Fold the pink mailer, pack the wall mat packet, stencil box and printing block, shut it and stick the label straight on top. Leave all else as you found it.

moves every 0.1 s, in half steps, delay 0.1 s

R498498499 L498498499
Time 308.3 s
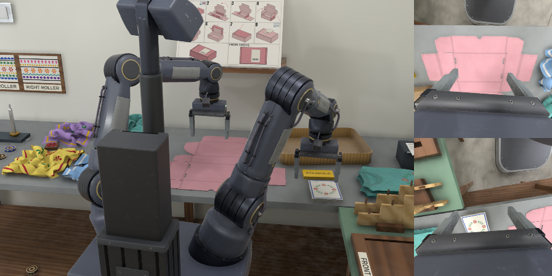C523 R582670573499600500403499524110e545578512 L500655624500600500403500523110e437583579

B500505500
B501518500
B503534500
B504544500
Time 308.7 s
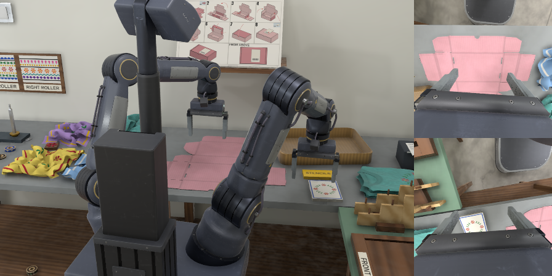C523 R573670576499600500403499524110e538578514 L490655627500600500403500523110e430583581

B503543500
B502533500
B501517500
hold
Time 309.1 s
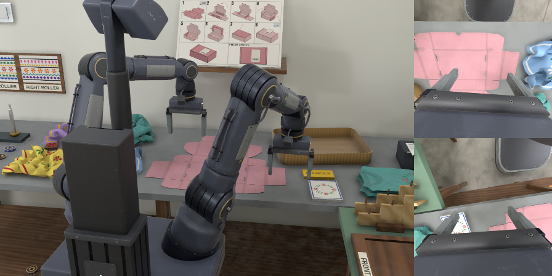C523 R561670579500600500403500524110e525578519 L478655631500600500403500523110e417583586

L505500495
hold
hold
hold
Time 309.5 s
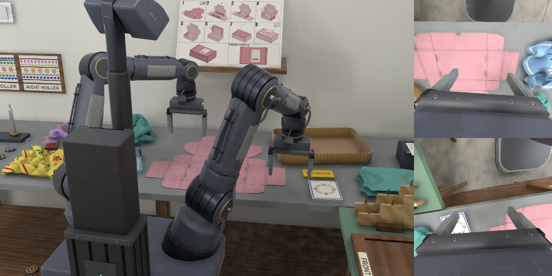C523 R562670579499600500403499524110e525578519 L480655631500600500403500523110e417583585

hold
hold
R473502532505474503490 L488520536501496498460
R447504567511448507500 L478542577499490496460
R434506584514436510500 L472554596499488496460
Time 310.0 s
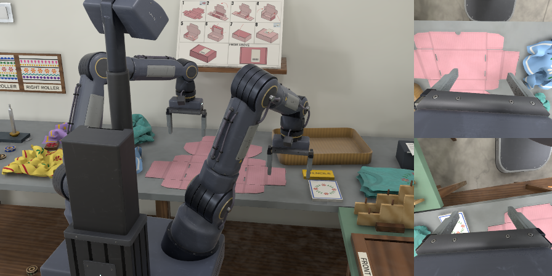C523 R559670583497600503401497512110e527579521 L478658636501600500402501521110e418585590

R434506584514436510500 L473552594499488496500
R435506580514438510500 L474550590500490494500
R435506580516436510500 L473552594500490494460
R435506580516436508500 L473552594500488494473
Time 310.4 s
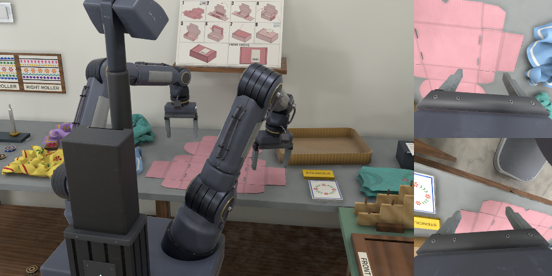C523 R545672601487599509407491465100e531580531 L473669656504600499401505513076e420593602

R436506578516438508500 L477546585501488496500
R436504578514438510500 L484528552
R436504578514438510500 L493510519
R434506576514436510500 L498498499501500498500
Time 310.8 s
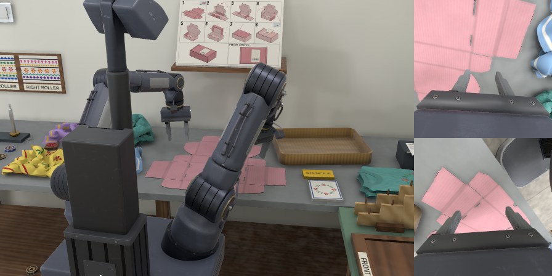C523 R532674619476597511433492426100e536584544 L469677671506600499400507506056e421600609

R436506576516436508500
R436506578516436510500 L499498498
R439504573514442510500
R462504544509464504500
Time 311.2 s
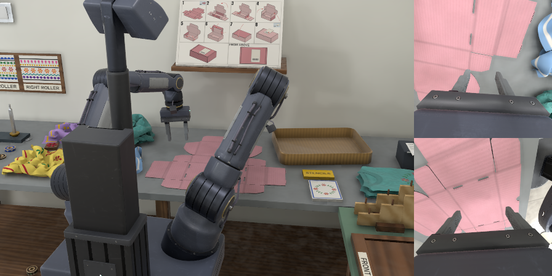C523 R519675635465593507475497403100e540592560 L469677671507600499400507506056e421600609

R486500513504486501500
hold
hold
hold
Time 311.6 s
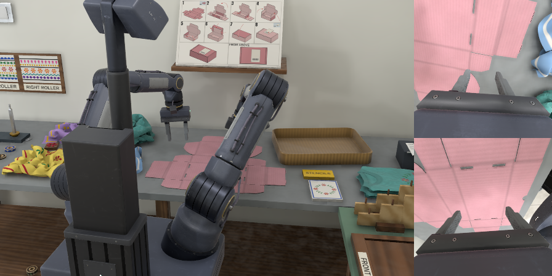C523 R516675639463593505486500401100e540593562 L469677671507600499400507506056e421600609

hold
R499498498
R499496498
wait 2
L499498498
hold
R499518498 L498512499
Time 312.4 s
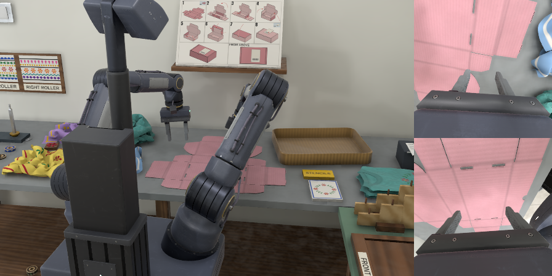C523 R516675639463593505485500401100e540593562 L469677671507600499400507506056e421600609

R496552499 L498542499
R496580499 L496566499
R498588499500502500500 L496572499
R499576498 L498554499
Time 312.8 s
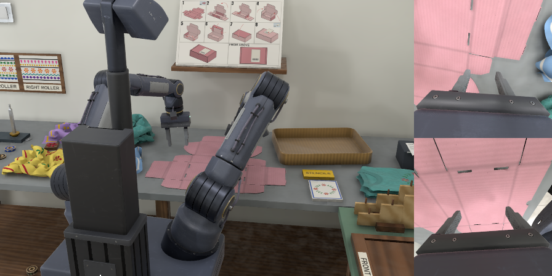C523 R515687639463593505485500401100e542598567 L469687671507600499400507506056e422603611

R499554498 L498526499
R499530498
L499498498
hold
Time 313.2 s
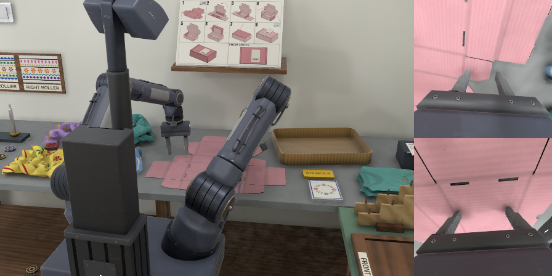C523 R515696639463593506485500401100e544600569 L469692671507600499400507506056e422604612

hold
hold
R501518496 L499506498
R501524496 L501516498
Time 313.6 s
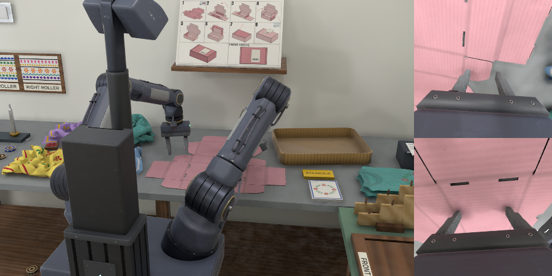C523 R515696639463593506485500401100e544600569 L469693671507600499400507506056e422605612

L501522498
L502522499
L513516497
L524504496
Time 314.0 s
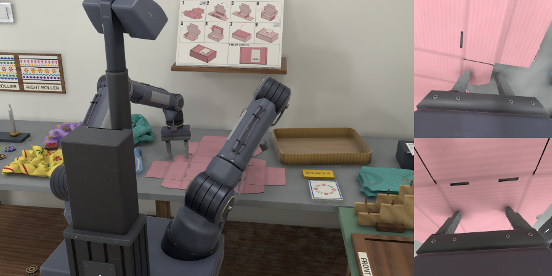C523 R515696639463593506485500401100e544600570 L470697670507600499400507506056e424606613

L524498496494502500500
L513494497487502501500
L509492498484502500500
R499524496 L507490496485504500500
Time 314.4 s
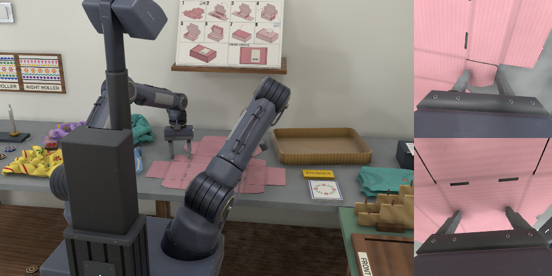C523 R515696639463593506484500401100e544600570 L472696670504599490400505507057e426611616

L508492494490518497500
L507492489498534493500
L505484489504540493500
L505474489506540491500
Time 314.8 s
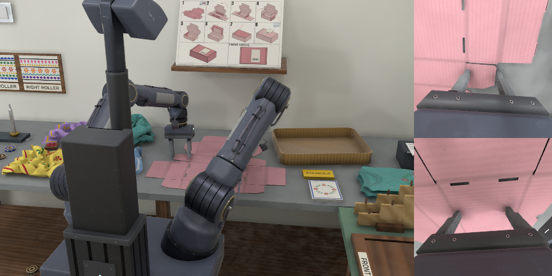C523 R515696639463593506484500401100e544600570 L471695669504599487404507525057e425611617

L507466487508546492500
L510462484511554490500
L517462482512558493500
L522466481514558495500
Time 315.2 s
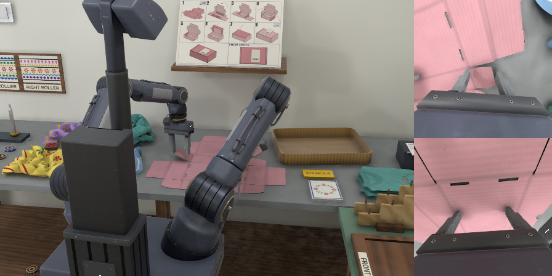C523 R515696639463593506484500401100e544600570 L472688667505600493419508558057e422606613

L528472479513560499500
L533480478510558501500
L539486477507560504500
L541494478503558505500
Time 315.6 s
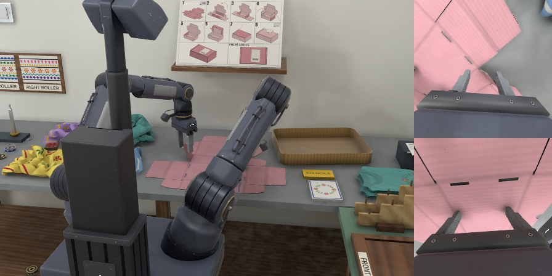C523 R515696639463593506484500401100e544600570 L480684662501600500455501589056e423603610

L542504482501558504500
L540512488499556502500
L539522494500554500500
L535530495500546500500
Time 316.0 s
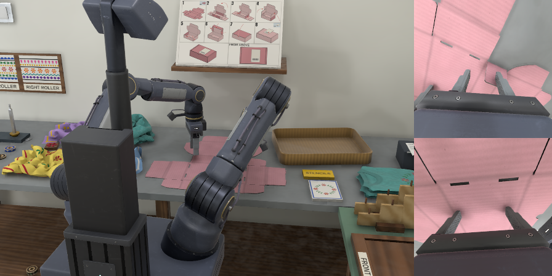C523 R515696639463593506484500401100e544600570 L487686660500600500489500599056e429607612

L528534495500532500500
L524536496501518498500
L515530498
L509520498
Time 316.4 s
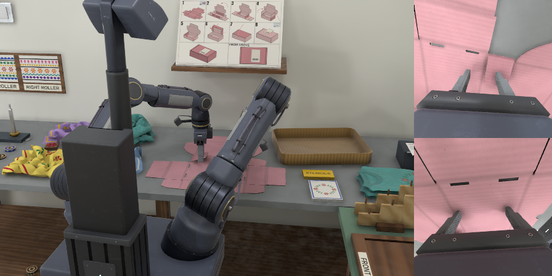C523 R515696639463593506484500401100e544600570 L492693659500600500505500600056e432612614

L516500494499500496500
L529482491498500491500
L536474489499500487500
L529476485499496489500
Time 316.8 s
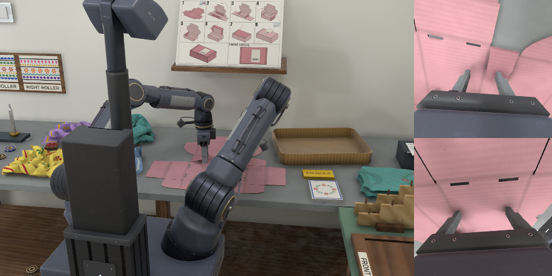C523 R515696639463593506484500401100e544600570 L497691658505600499505501600056e433612614

L495480464498476493500
L455488443496454499500
L436490437496440501500
L439496440495440503500
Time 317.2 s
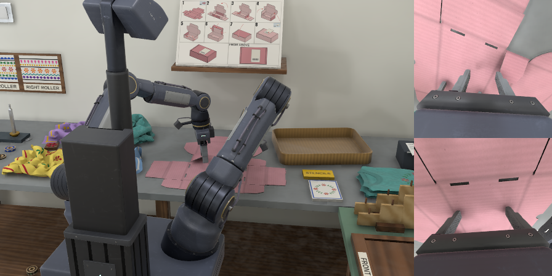C523 R515696639463593506484500401100e544600570 L492688648508600499477503597056e426601608

L444498446495440503500
L447500449494440500500
L449500451494440500500
L447500451495440503500
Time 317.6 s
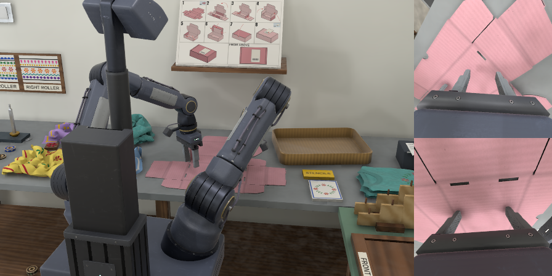C523 R515696639463593506484500401100e544600570 L479688635508600499433506574056e419591599

L448500453495440503500
L450502454496440501500
L454502457496440501500
L452502456496440501500
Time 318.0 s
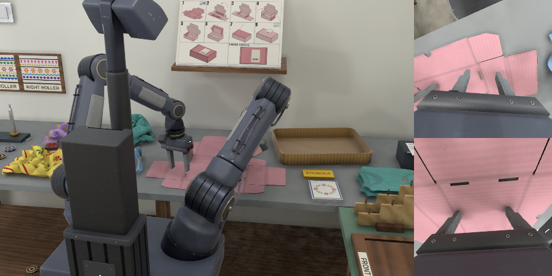C523 R515696639463593506484500401100e544600570 L470689627507600500410507543056e414585591

L453502459494442500500
L456504462496446501500
L473502476498464501500
L490500491
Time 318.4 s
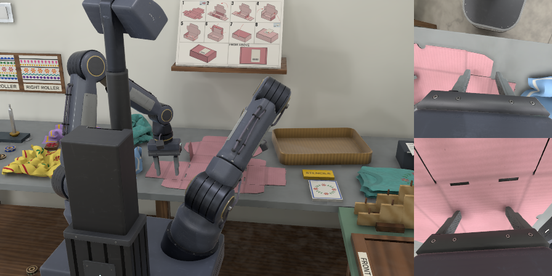C523 R515696639463593506484500401100e544600570 L461689620507600499400507506056e409581584

hold
hold
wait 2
L502500501
hold
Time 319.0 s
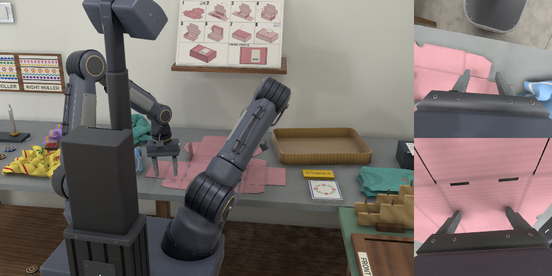C523 R515696639463593506484500401100e544600570 L461689620507600499400507507056e409581584

hold
L500500500
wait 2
R500530494 L499520502
R500532494 L501536502
R500534494 L501540502
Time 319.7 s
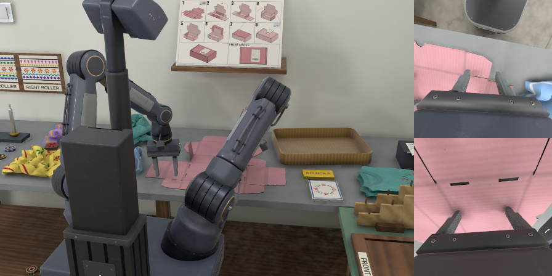C523 R515696639463593506484500401100e544600570 L461692620507600499400507507056e412582586

L504528501
L513514497
L524504496498500499500
L522498495494502500500
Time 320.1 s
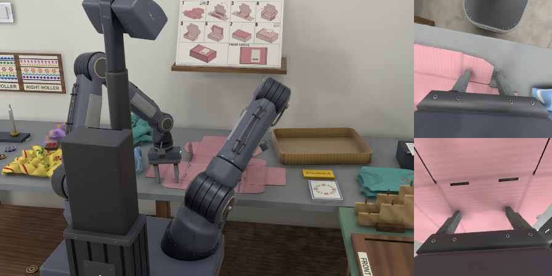C523 R515696639463593506484500401100e544601570 L463697620506600499400506507057e415583588

L511496499487502501500
L509492498484500500500
L509492498484504498500
L510494494491518496500
